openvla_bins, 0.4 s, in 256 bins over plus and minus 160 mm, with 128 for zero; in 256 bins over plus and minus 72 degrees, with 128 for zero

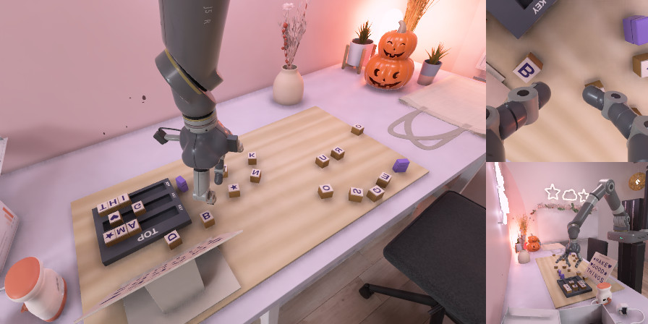R -66 55 586, 5 71 70, 23 -69 69, 33, tips 0 -29 176, 30 124 157, 0 27 179, -30 124 157. Base. Camera 510, -5 -75 -66

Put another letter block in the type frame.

203 120 130 130 164 160 55 128 128 128 128 128 128 128 128 128 128 128 128 128 128 128
